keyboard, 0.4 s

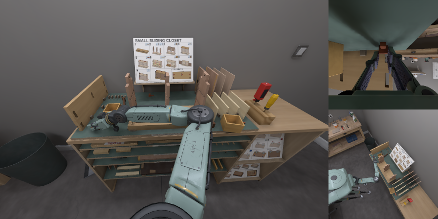R -414 464 458, -86 49 16, -19 -1 -98, 21. Base. Camera 509, 0 60 80, 100 0 0

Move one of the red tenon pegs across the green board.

> z25
